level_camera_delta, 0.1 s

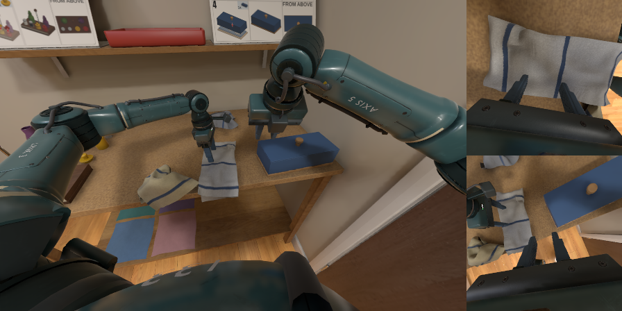R 87 231 348, -2 90 43, 100 1 2, 31. L -84 400 469, 14 99 -2, -4 -1 -100, 63. Base. Head 19 41. Camera 476, 0 66 75, 100 0 0

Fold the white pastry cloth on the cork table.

R500500500 L496512499502501501500 B500500500
